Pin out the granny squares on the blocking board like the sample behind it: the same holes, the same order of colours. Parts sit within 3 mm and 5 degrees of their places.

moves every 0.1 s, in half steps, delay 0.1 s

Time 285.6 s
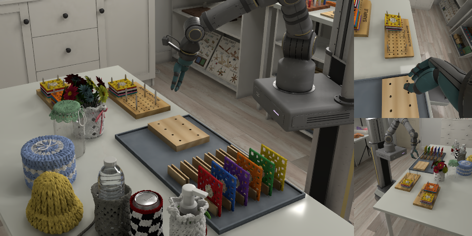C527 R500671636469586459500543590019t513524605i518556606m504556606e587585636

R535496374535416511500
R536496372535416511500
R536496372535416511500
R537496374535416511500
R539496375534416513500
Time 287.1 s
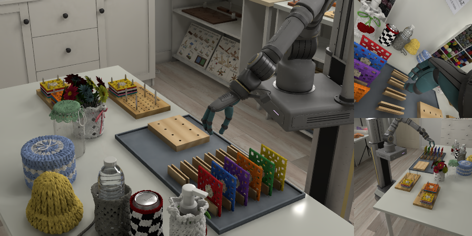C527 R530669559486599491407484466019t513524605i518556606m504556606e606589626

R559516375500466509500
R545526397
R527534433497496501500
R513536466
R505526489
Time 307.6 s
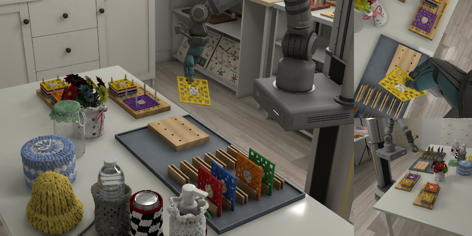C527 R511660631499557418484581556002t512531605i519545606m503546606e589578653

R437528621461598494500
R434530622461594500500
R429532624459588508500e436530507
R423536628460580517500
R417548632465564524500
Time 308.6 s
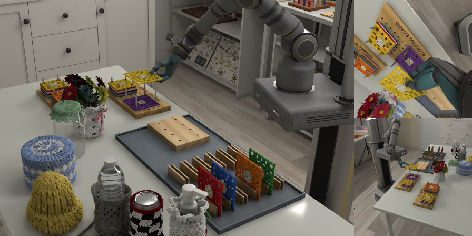C527 R478678683416508446507600503002t512531605i519545606m503546606e557597662

R497536503
R501516498
hold
hold
hold
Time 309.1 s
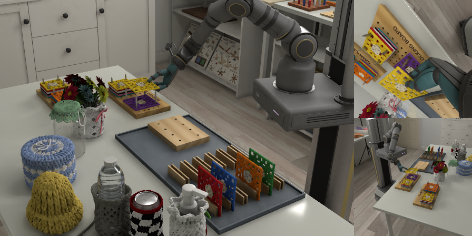C527 R477686685416506446505600503002t512531605i519545606m503546606e553603663

hold
hold
Rt502508497
R501500498
hold
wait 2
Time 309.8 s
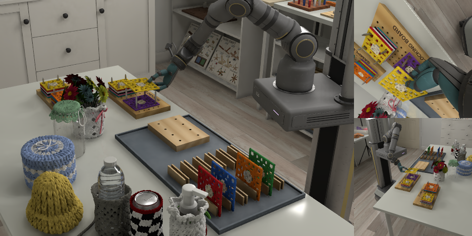C527 R477686685416506446505600503002t513531604i519545606m503546606e553603663

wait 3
R498506504500500489500
R499510506500500480500
R499516506
R498518504500502491500
R499520502
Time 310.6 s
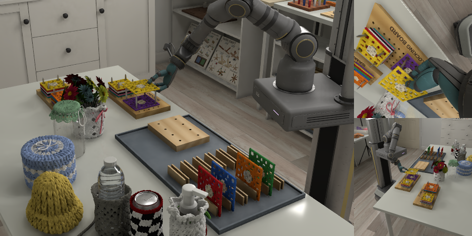C527 R477688685417512446513599503002t513531604i519545606m503546606e552603663

R500520500502500496500
R500520500507500490500
R498518499511500481500
R497516497516500474500
R496514498519500471500
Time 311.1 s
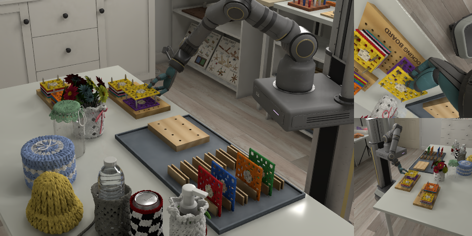C527 R477692685417519447519598506002t513531604i519545606m503546606e551605662

R494512498517500475500
R496508498513500480500
R496504498
R498502499504500495500
hold
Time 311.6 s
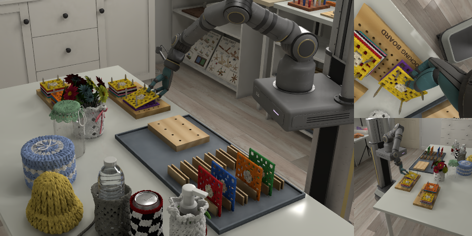C527 R476696685422538450535592516002t513531604i519545606m503546606e550607658

hold
hold
Rt501504499i499497499m500499499
R500498500501500498500t500499500i500499500m500499500
R498496499503500493500i500501500m500501500
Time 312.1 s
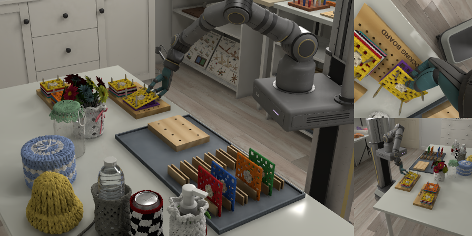C527 R476696685422539450535592517003t513530605i518545606m503546605e550607657

R496494498507500488500t500499500i500502500m500502500
R494494498511500481500t500498500i500504500m500503500
R494492498517500475500t500498500i500504500m500504500e496520468
R494494498521500468500t500492499i500510498m500508500
R498498499524500465500t500493500i500516498
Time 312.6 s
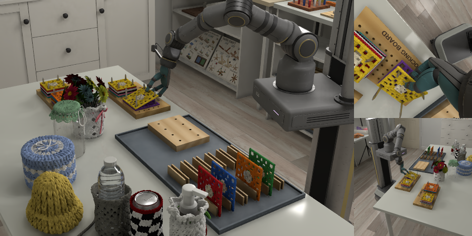C527 R476695685428552454546586523008t512527605i518546607m503550605e550609655

R505502504522500464500t500496500i500513498
R510504507522500468500t500501500i500505500
R517504507523496473500i500498501
R521504507523492477500
R514506504515492485500
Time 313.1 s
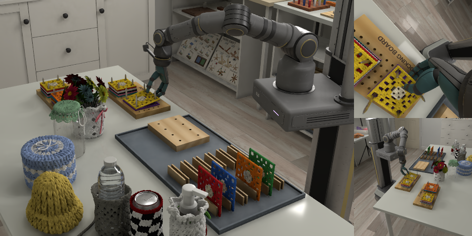C527 R478696686444574464564567537021t512523604i518557606m503556605e549615649

R504508500
R495508496
R492504494
R493502495
R498498499
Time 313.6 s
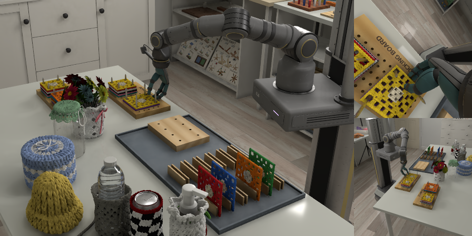C527 R478698686448579466566562542020t512523604i518556606m503556605e548617647

R510480507
R524454510
R530416487503496499500
R532392451504490500500e554436451
R535400400512474498500
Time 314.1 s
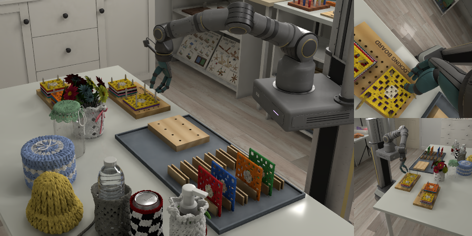C527 R482689685449579466566562543020t512523604i518556606m503556605e551613646

R539424360520456500500
R539454340528434501500
R536470337533416505500
R532480342535406509500
R528484344535402511500e599488438
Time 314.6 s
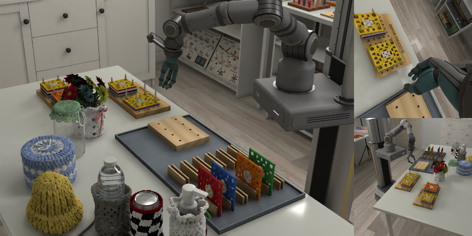C527 R490676655462584462539552576020t512523604i518556606m503556605e569601629

R528484346534402513500
R526486345535402515500
R526484345534402517500
R527486344535402520500
R527486344534400521500
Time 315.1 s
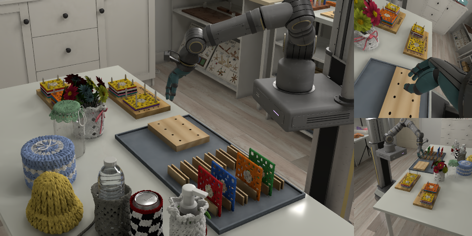C527 R497673622481592465470529591020t512523604i518556606m503556605e589600618

R527486344533400523500
R528486344533400525500
R530486345533400525500
R534488347533400523500
R537488350532400522500
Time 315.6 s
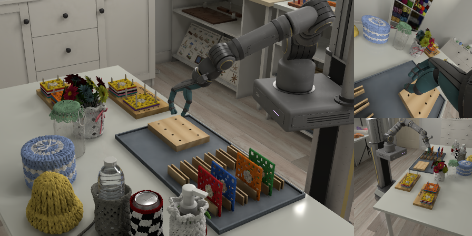C527 R503670588486596478413499549020t512523604i518556606m503556605e603600615

R540490352531400520500
R544488353529400519500
R546486348527404518500
R551486341521410516500
R554490336514430513500
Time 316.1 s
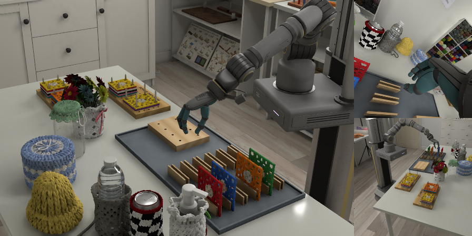C527 R512668556484598490405481475020t512523604i518556606m503556605e603600615

R553498338506450507500
R545518356501472503500
R533538384
R518550427
R509550465
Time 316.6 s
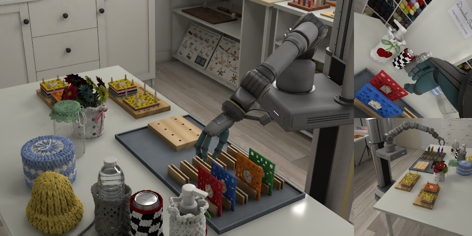C527 R522671525482598490417479448020t512523604i518556606m503556605e597611609

R501534492
hold
R499504502498500499500
R499500502
hold
hold
